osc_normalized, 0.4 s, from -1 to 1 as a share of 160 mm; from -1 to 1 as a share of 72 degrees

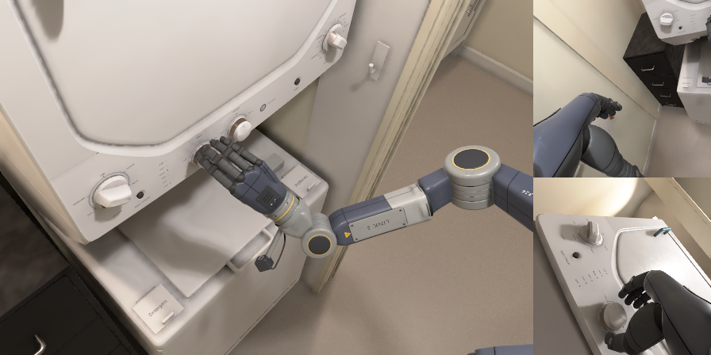R 682 -478 1296, 71 -70 0, 33 33 88, 53, tips 15 13 124, 21 83 126, 4 79 125, -13 80 122, -27 82 111. L 424 -68 1492, 0 0 -100, -100 0 0, 96, tips 15 12 123, 21 -106 124, 4 -106 125, -13 -107 122, -28 -104 102. Camera 638 -12 1913, -7 -57 -82, -100 3 6

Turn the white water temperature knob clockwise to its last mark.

[0.039, -0.039, 0.001, 0.000, 0.000, 0.000, 0.16, 0.001, 0.029, 0.000, 0.000, -0.037, 0.000, 0.000, -0.039, 0.000, 0.000, -0.045, 0.000, -0.001, 0.027, -0.004, 0.000, 0.000, 0.000, 0.000, 0.000, 0.000, -1.00, 0.000, 0.000, 0.000, 0.000, 0.000, 0.000, 0.000, 0.000, 0.000, 0.000, 0.000, 0.000, 0.000, 0.000, 0.000]
